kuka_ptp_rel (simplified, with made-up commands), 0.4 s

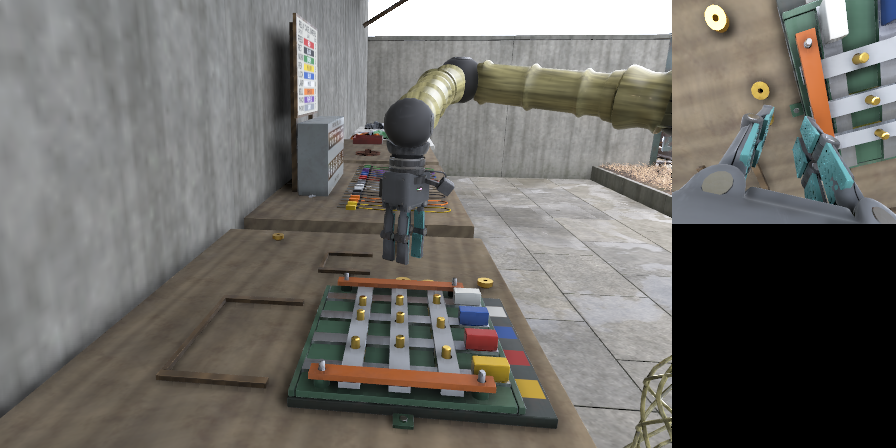R joints 100 50 74 115 92 80 -69, 668 -191 88, 0 0 -100, 74 68 0, 38. Torso joints 648. Base. Camera 907 664 373, -13 -96 -26, -99 13 1

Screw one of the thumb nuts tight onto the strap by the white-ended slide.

PTP_REL {A1 -1.27, A2 3.15, A3 -1.97, A4 1.41, A5 -2.44, A6 -2.15, A7 -9.94}
